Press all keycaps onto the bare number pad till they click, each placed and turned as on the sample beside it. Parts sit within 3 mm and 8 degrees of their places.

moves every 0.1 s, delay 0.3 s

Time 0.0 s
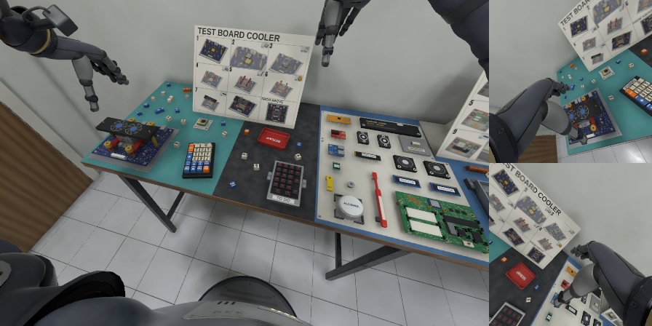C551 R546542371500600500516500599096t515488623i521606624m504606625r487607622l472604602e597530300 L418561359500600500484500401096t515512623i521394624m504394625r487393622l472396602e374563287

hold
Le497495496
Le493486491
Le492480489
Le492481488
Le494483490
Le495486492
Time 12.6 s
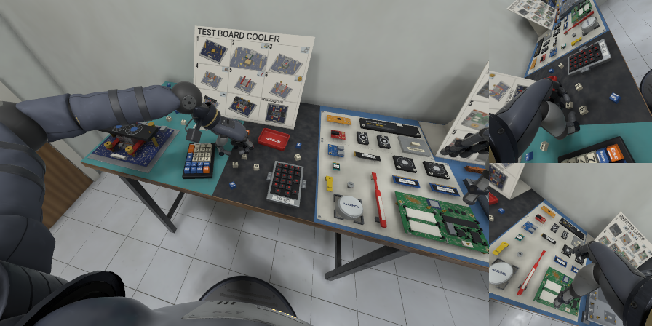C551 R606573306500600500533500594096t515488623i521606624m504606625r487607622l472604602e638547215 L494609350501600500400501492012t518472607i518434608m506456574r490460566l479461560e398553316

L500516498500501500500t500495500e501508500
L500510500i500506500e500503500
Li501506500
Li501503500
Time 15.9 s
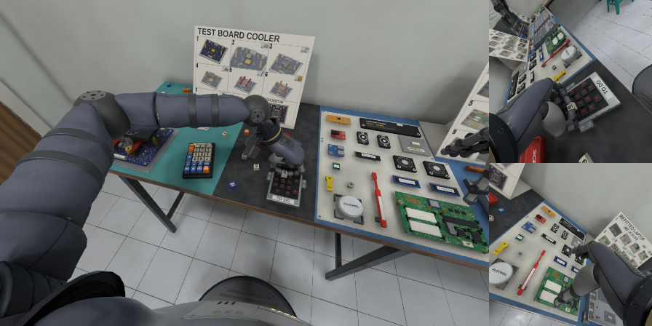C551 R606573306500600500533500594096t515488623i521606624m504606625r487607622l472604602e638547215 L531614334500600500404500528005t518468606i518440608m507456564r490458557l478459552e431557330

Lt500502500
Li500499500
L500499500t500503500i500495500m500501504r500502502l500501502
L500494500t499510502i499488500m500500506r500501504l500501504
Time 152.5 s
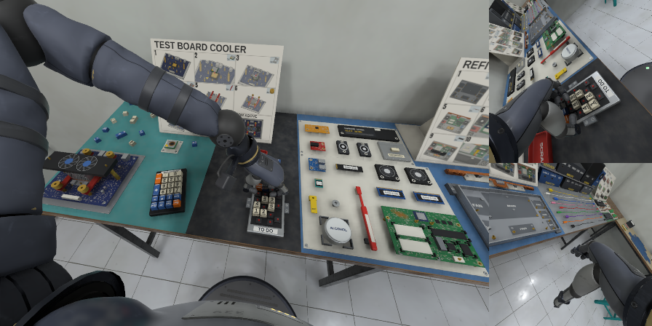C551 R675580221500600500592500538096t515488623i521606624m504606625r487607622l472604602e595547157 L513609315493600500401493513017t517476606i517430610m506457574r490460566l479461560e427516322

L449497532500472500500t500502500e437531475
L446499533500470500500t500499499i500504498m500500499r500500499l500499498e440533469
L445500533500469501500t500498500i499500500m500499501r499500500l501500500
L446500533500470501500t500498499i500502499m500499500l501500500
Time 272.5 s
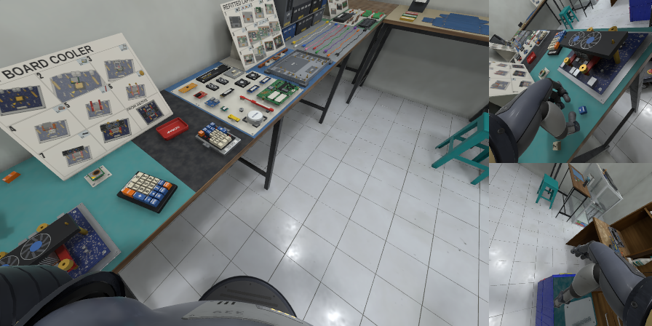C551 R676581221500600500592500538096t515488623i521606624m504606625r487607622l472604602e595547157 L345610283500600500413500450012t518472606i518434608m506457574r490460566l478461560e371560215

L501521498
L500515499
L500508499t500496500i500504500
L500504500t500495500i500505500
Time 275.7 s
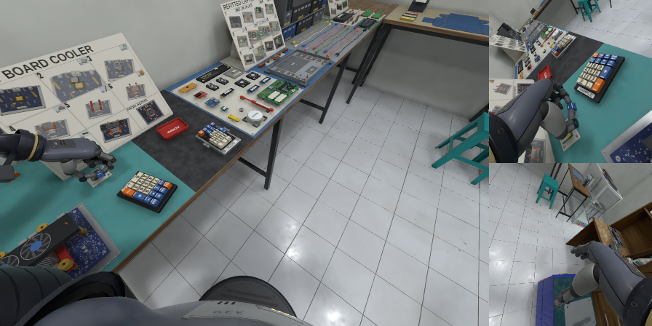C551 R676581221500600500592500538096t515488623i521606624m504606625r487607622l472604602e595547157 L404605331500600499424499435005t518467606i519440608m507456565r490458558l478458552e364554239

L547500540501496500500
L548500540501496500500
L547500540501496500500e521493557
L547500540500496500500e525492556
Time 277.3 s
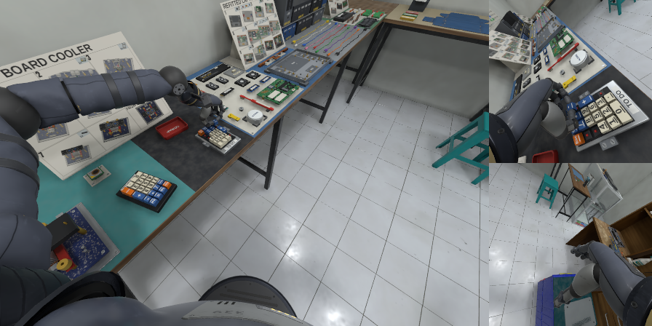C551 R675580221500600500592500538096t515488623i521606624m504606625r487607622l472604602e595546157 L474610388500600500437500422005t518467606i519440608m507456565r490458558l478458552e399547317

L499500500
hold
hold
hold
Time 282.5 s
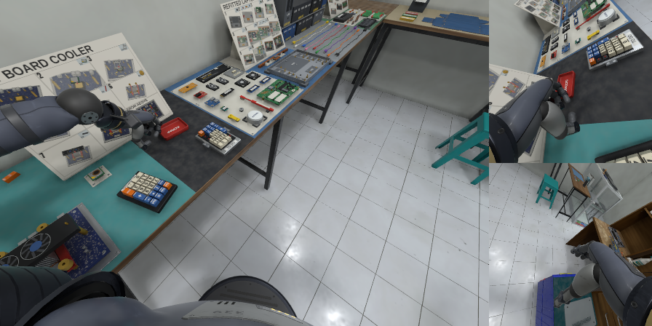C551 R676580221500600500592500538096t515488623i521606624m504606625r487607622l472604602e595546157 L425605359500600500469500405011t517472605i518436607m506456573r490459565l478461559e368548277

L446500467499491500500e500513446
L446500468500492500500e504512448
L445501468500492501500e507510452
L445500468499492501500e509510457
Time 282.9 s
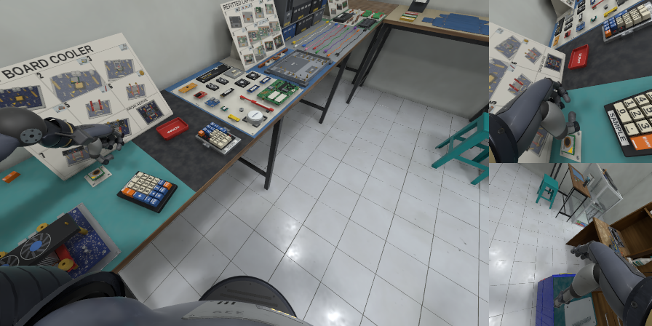C551 R676580221500600500592500538096t515488623i521606624m504606625r487607622l472604602e595546157 L402605345500600500481500402012t517472606i518435607m506456574r490460566l478461559e363553251

L446500467499491500500
L446500467500491500500
L447501468500492500500
L448500469500492500500e510506477
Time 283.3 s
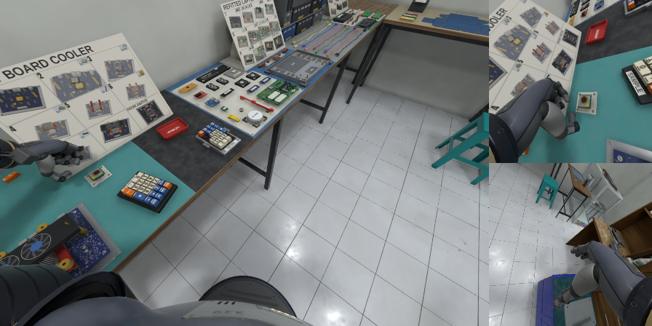C551 R676581221500600500592500538096t515488623i521606624m504606625r487607622l472604602e595547157 L378605331500600500494500400012t517472606i518435607m506456574r490460566l478461559e366558230

L448500470499492501500e509507481
L448500470499492501500e507504486
L447501469500492500500e506503489
L447502468500491500500e505505492
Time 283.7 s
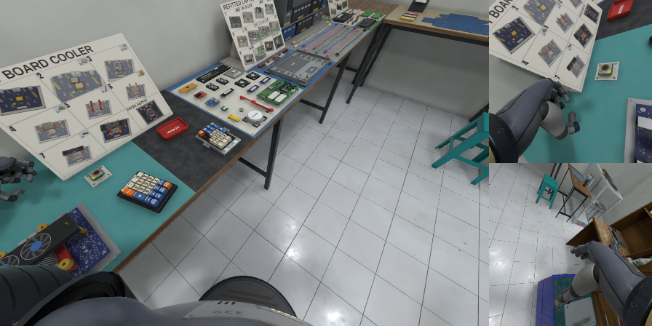C551 R675581221500600500592500538096t515488623i521606624m504606625r487607622l472604602e595546157 L355605317500600500506500400012t517472606i518435607m506456574r490460566l478461559e370560216

L453505471500492500500
L461508477500494501500
L472510484499496501500
L483509490499497501500
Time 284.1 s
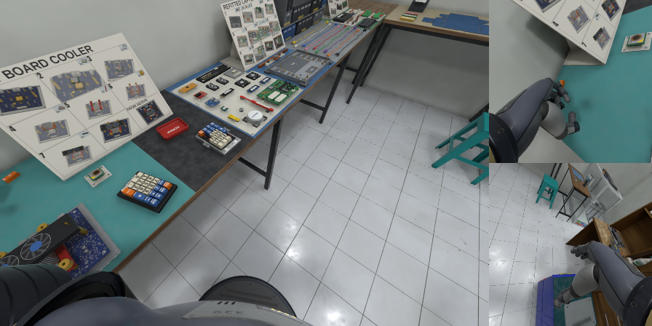C551 R676581221500600500592500538096t515488623i521606624m504606625r487607622l472604602e595547157 L332606303500600500519500402012t517472606i518435607m506456574r490460566l478461559e373562211

L492506496
L498502499500499500500
L500500500
hold
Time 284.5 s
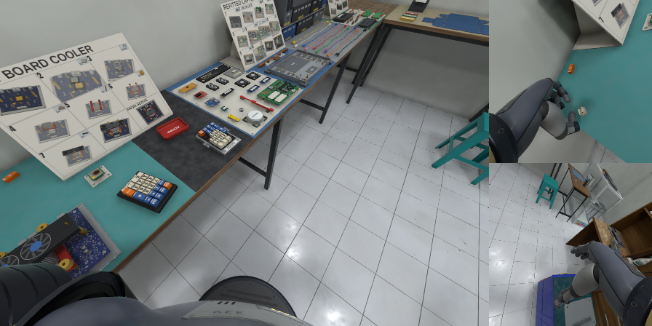C551 R676580221500600500592500538096t515488623i521606624m504606625r487607622l472604602e595547157 L322609297500600500524500403012t517472606i518435607m506456574r490460566l478461559e374563211

hold
L502508501
L504516501
L504521501
L503520501501501500500t500496500i500504500
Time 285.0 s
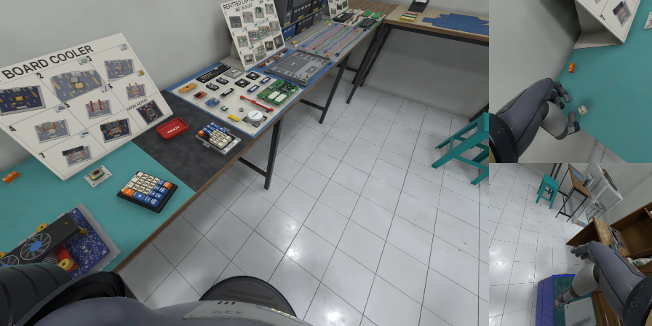C551 R676581221500600500592500538096t515488623i521606624m504606625r487607622l472604602e595547157 L321610297500600500525500403012t517472606i518435607m506456574r490460566l478461559e373563211

L502515500
L501510500t500496500i500505500
L500505500t500497500i500505500
Li500505500
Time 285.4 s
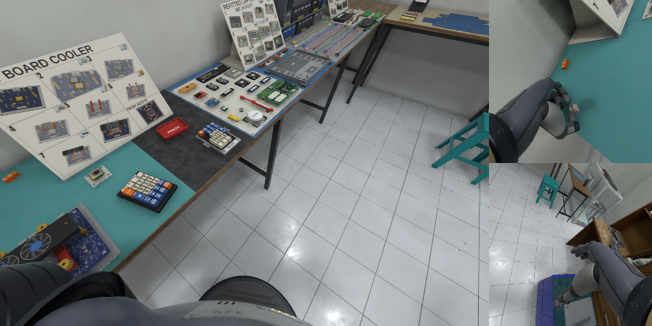C551 R676581221500600500592500538096t515488623i521606624m504606625r487607622l472604602e595547157 L323618298500600500524500403009t517470606i518436608m506456574r490460566l478461559e374566211

Lt500502500i500501500
Lt501499499i501502498m500500498r500500498l501500499
Lt501498498i501503497m500500497r500500497l501500497
Lt501496498i501504498m500500497r500500497
L500499500t500497499m500500497r500500497l501500497
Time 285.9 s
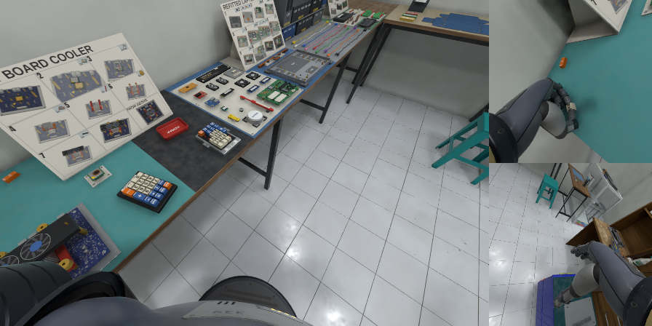C551 R675581221500600500592500538096t515488623i521606624m504606625r487607622l472604602e595547157 L323620298500600501524501403005t517468607i518440608m506456574r490460566l478461559e374567211

L500496500m500500497r500500497
L500490500m500500497r500500497l500500498
L502481501500499500500m500500497r500500497l500499498
L505473503500498500500
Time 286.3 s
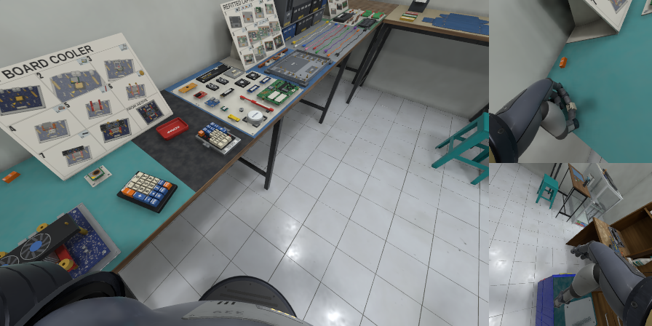C551 R676581221500600500592500538096t515488623i521606624m504606625r487607622l472604602e595547157 L323620298500600500524500403005t518468606i519440608m506456571r490460563l479461556e374567211

L518470509499496500500m500500497r500499498l500499498e500489496
L533473517499495500500
L546483524500494500500
L554493529500493500500m500499499r499499499l500499499e498491501
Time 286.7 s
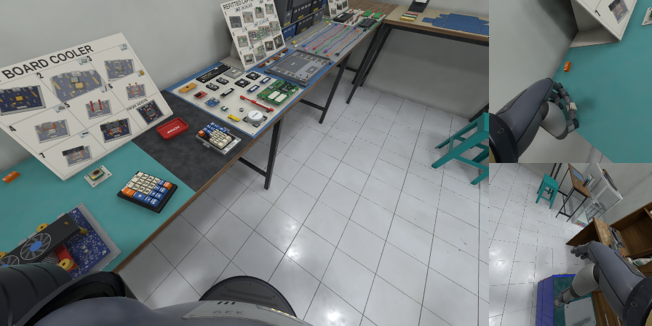C551 R676580221500600500592500538096t515488623i521606624m504606625r487607622l472604602e595547157 L324613298500600501525501403005t518468606i519440608m506456567r490460559l479460554e374564210

L558498531500493500500e495494507
L558500531500493499500e492497513
L558501531500492499500e488496522
L558500531500492499500e486498531
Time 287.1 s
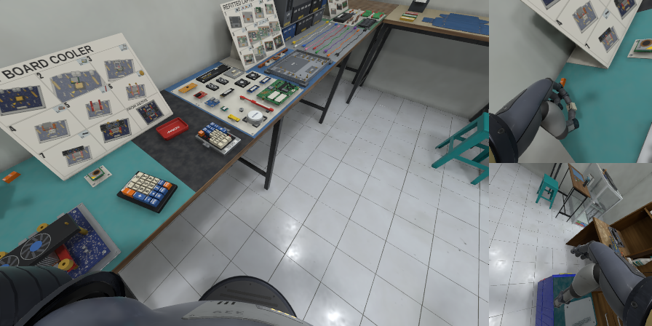C551 R675581221500600500592500538096t515488623i521606624m504606625r487607622l472604602e595547157 L345605309499600500535500406005t518468606i519440608m506456565r490459558l478459552e373558210

L559500531500493499500e484497539
L559500531501492500500e484495550
L559501531500492500500e485494560
L558499532500492499500
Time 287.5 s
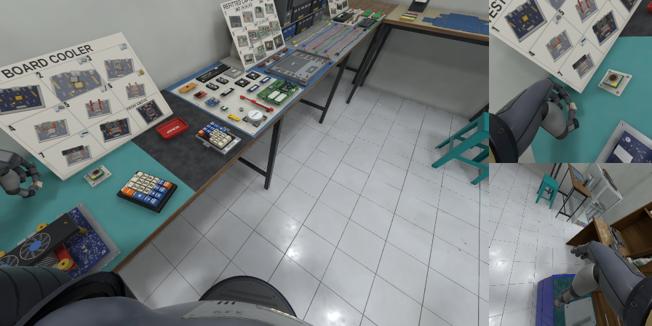C551 R676581221500600500592500538096t515488623i521606624m504606625r487607622l472604602e595546157 L367605320499600499544500410005t518468606i519440608m506455564r490459557l478459552e369558218

L558500531500492499500
L559501531500493500500
L559500531500493500500
L559499531500492500500
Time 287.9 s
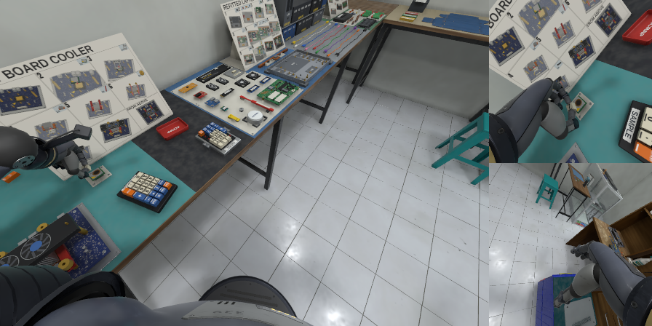C551 R676580221500600500592500538096t515488623i521606624m504606625r487607622l472604602e595547157 L393605334499600500553500415005t518468606i519440608m506455564r490459557l478459552e363554244

L559499531500492499500
L560500532500493499500e541486574
L560500531500493500500
L559499531500493500500
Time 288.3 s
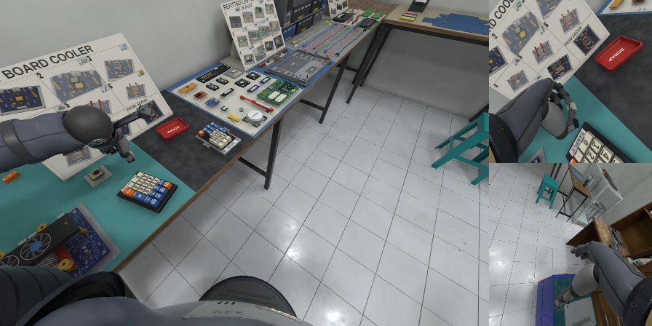C551 R676581221500600500592500538096t515488623i521606624m504606625r487607622l472604602e595547157 L418605347499600500563500422005t518468606i519440608m506455564r490459557l478459552e369548279

L559502530500493500500
L556503529501494500500
L548507524501495500500e549503532
L538510519500495499500e542503523
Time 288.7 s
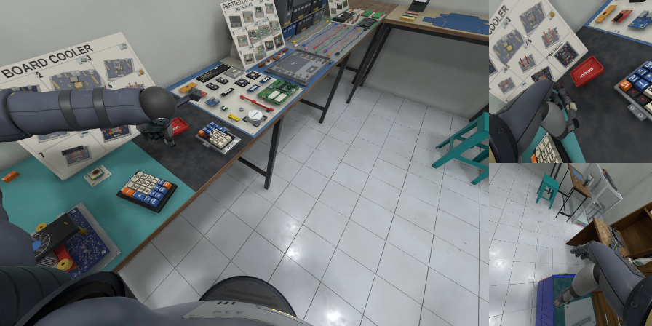C551 R675580221500600500592500538096t515488623i521606624m504606625r487607622l472604602e595546157 L443604360499600499571500430005t518468606i519440608m506455564r490459557l478459552e389543309

L527512514500496499500
L517510509
L508506505
hold
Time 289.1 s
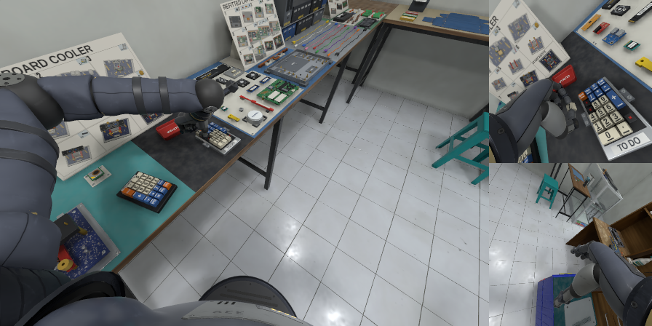C551 R675580221500600500592500538096t515488623i521606624m504606625r487607622l472604602e595546157 L464607371500600499577500436005t518468606i519440608m506455564r490459557l478459552e411545323

hold
hold
hold
L500502499
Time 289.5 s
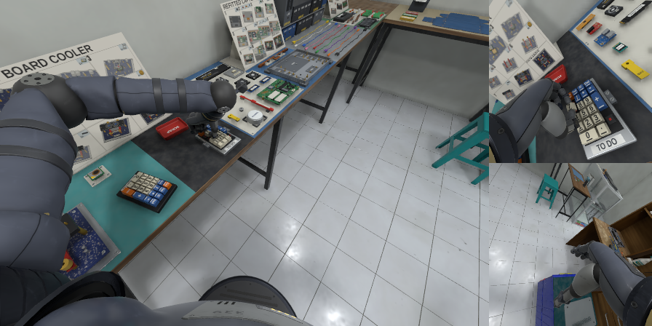C551 R675580221500600500592500538096t515488623i521606624m504606625r487607622l472604602e595546157 L469610373500600500578500437005t518468606i519440608m506455564r490459557l478459552e417547326

L500504498
L499505498
L499505500
L500504500
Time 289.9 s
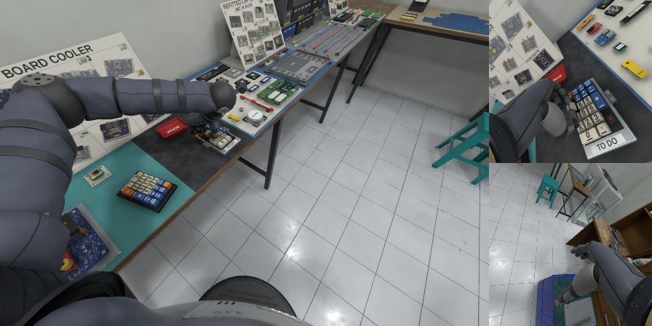C551 R675580221500600500592500538096t515488623i521606624m504606625r487607622l472604602e595546157 L469611373500600500578500437005t518468606i519440608m506455564r490459557l478459552e416547326

Li500503499r500499500
Lt500499500i500501500
Lt500501500i500499500r500501500
L500497500t500503500i500498500r500501500
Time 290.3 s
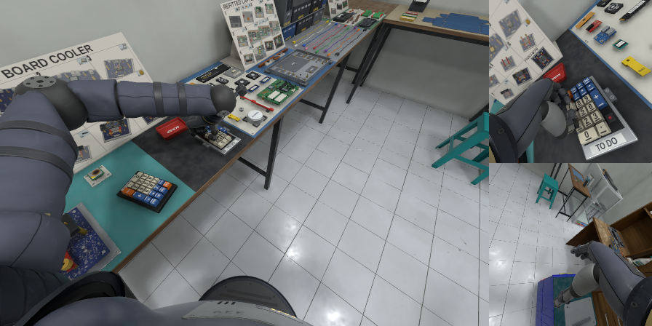C551 R676580221500600500592500538096t515488623i521606624m504606625r487607622l472604602e595546157 L469613373500600500578500437005t518468606i519440608m506455564r490459557l478459552e416548326

L501494499t500504500i500496500
L509492491495500494500t500505500i500495500
L517493484491500488500t499509500i499489499m500501504r500500502l500502502
L513495488493500490500m500500506r500501506l500502505
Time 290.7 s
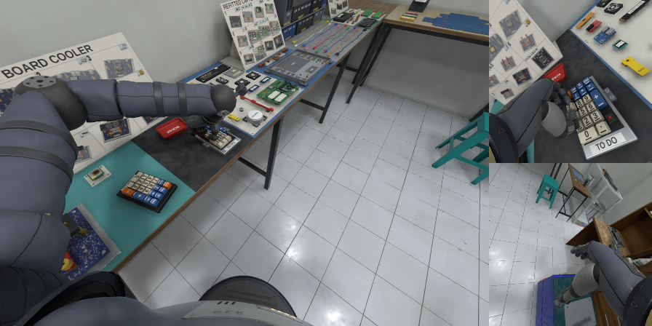C551 R676580221500600500592500538096t515488623i521606624m504606625r487607622l472604602e595546157 L469612373500600500578500437008t518470606i518438608m506455564r490459558l478459552e416548326

L505498495t499505500i499494500m500500506
Li499498500m500500505
Lm500501504r500500502l501500502
Lr500500502
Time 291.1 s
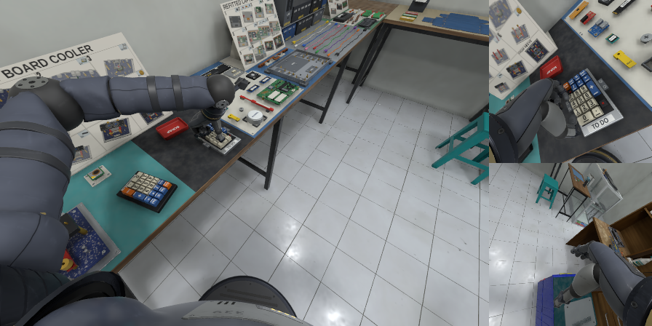C551 R676580221500600500592500538096t515488623i521606624m504606625r487607622l472604602e595546157 L475609368512599491577485438022t517479606i517428607m506456569r490460561l478461555e415548325

Lr500500502l501500502
hold
hold
L500505500499501500500r500500501l500500501
L500509500
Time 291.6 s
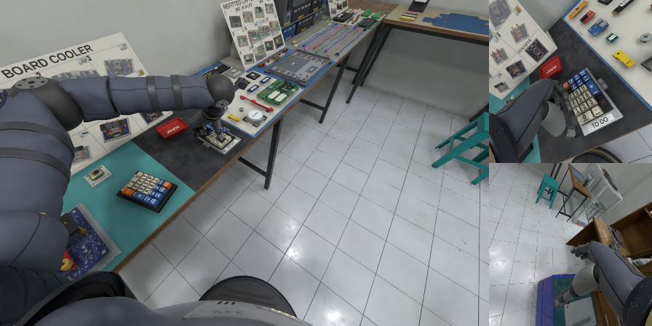C551 R676580221500600500592500538096t515488623i521606624m504606625r487607622l472604602e595546157 L475609368512599491577485438023t517480606i517427607m506457574r490460565l479461559e415548325

L500512500
L501513500
L502515499
L502518498i499498503e502504501
L502518498i499498505
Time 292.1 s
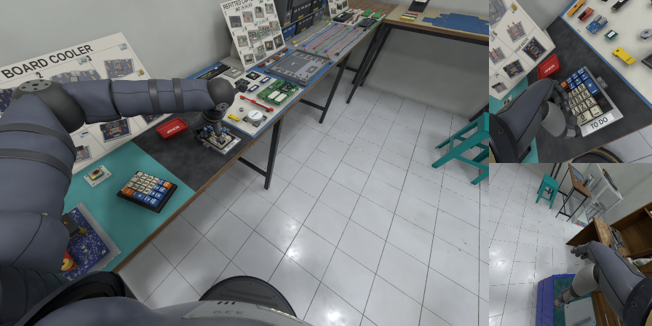C551 R676580221500600500592500538096t515488623i521606624m504606625r487607622l472604602e595546158 L474612368512599491577485438022t517480606i517428606m506457574r490460566l479461560e415549326

hold
L503515498i498497508
Li498496508
L504513498i498495509
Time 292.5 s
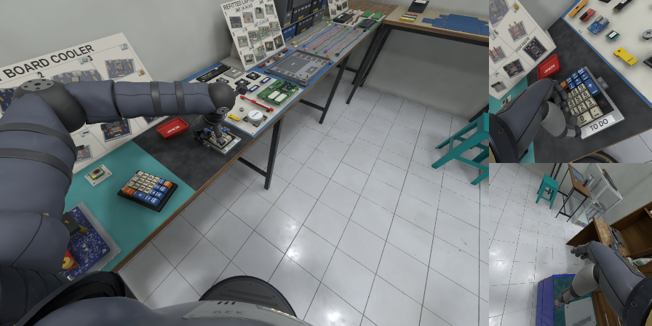C551 R676580221500600500592500538096t515488623i521606624m504606625r487607622l472604602e595546158 L474613369511599493577487438022t517480606i517429603m506457574r490460566l479461560e415549327

L502503499
L499492500496502499500t499502500i498492507
L486487503502503505500
L473483504508504511500i499494502
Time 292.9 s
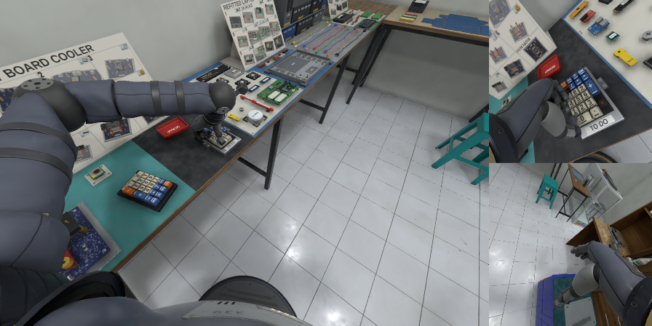C551 R676580221500600500592500538096t515488623i521606624m504606625r487607622l472604602e595546158 L474612369511599494577488438022t517480606i517428605m506457574r490460566l479461560e416548327

L466480496507506508500i501502497
L462479486503508503500i501504495e462487479
L454481480500511501500e448486467
L446484476498513501500
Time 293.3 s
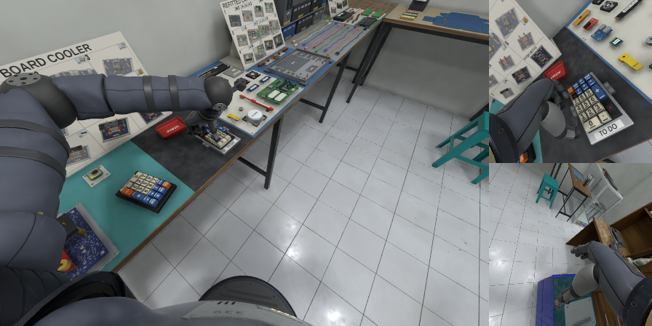C551 R675580221500600500592500538096t515488623i521606624m504606625r487607622l472604602e595546157 L469607369502600497575496434028t516481606i515420613m506457574r490460566l479461560e412545324

L441491473498514502500
L440496472498514503500
L440499472498514503500
L441500472498514502500
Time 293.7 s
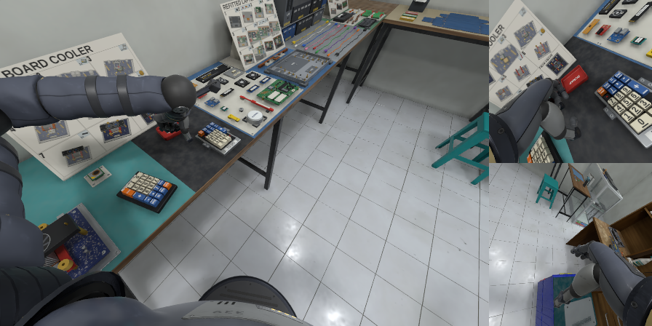C551 R676581221500600500592500538096t515488623i521606624m504606625r487607622l472604602e595546157 L449600362499600499564500423026t516482606i516425608m506457574r490460566l479461560e392541311

L440500473498514502500
L440500472499514503500
L440500472499514503500
L440501472499513503500e495521423
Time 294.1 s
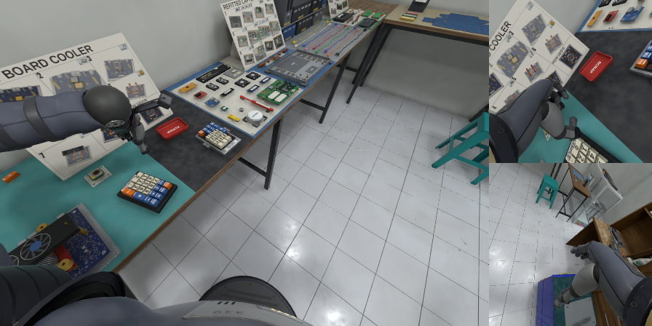C551 R676580221500600500592500538096t515488623i521606624m504606625r487607622l472604602e595546157 L423599350495600497547500411026t516482606i516425608m506457574r490460566l479461560e370546283

L440500472499513503500e503521430
L440501472499514504500e508517436
L440501472499514504500e511512444
L440500472499514503500e513510454
